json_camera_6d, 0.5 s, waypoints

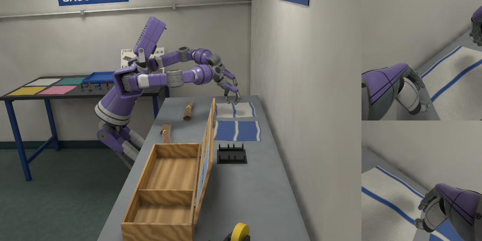R 320 -116 2081, 6 93 37, 99 -1 -13, 23, tips 15 29 124, 21 67 125, 4 69 125, -12 70 121. L 332 -219 2286, 3 93 37, -98 -3 17, 35, tips 15 -23 123, 21 -71 125, 4 -73 125, -13 -72 122. Base. Camera 1628, -6 -93 -37
{"right": {"position": [0.320, -0.116, 2.081], "rotation": [0.118, -0.370, 0.922, 0.991, -0.011, -0.131], "gripper": 0.023, "thumb": [0.015, 0.029, 0.124], "index": [0.021, 0.067, 0.125], "middle": [0.004, 0.069, 0.125], "ring": [-0.012, 0.070, 0.121]}, "left": {"position": [0.332, -0.219, 2.286], "rotation": [-0.170, 0.370, -0.913, -0.985, -0.035, 0.170], "gripper": 0.035, "thumb": [0.015, -0.023, 0.123], "index": [0.021, -0.071, 0.125], "middle": [0.004, -0.073, 0.125], "ring": [-0.013, -0.072, 0.122]}, "base": [0.000, 0.000, 0.000]}

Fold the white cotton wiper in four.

{"right": {"position": [0.329, -0.082, 2.097], "rotation": [0.106, -0.370, 0.923, 0.992, -0.023, -0.123], "gripper": 0.030, "thumb": [0.015, 0.024, 0.125], "index": [0.021, 0.069, 0.125], "middle": [0.004, 0.069, 0.126], "ring": [-0.012, 0.070, 0.121]}, "left": {"position": [0.346, -0.168, 2.290], "rotation": [-0.109, 0.369, -0.923, -0.992, 0.024, 0.127], "gripper": 0.023, "thumb": [0.016, -0.030, 0.123], "index": [0.021, -0.066, 0.125], "middle": [0.004, -0.067, 0.124], "ring": [-0.013, -0.070, 0.122]}, "base": [0.000, 0.000, 0.000]}
